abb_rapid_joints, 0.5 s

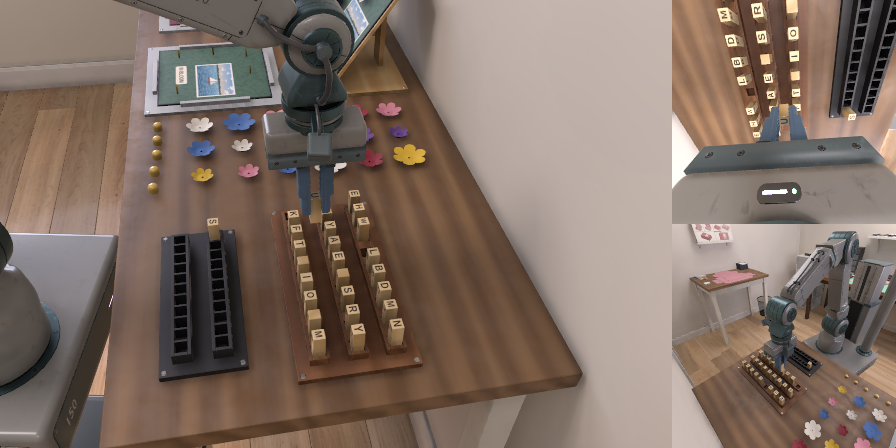R joints 2 9 16 108 -3 62 -85, 478 94 107, 1 0 -100, -98 -19 -1, 13. Torso joints 316. Camera 495 -490 611, 1 73 -68, 100 1 3
MoveAbsJ [1.6,9.2,16.0,108.1,-3.0,62.3,-85.2], vmax, fine, tool0;
g_MoveTo 12.9;
Set_torso [316.0];

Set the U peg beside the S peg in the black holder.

MoveAbsJ [0.8,-7.1,16.8,126.5,2.3,59.8,-86.0], vmax, fine, tool0;
g_MoveTo 0.0;
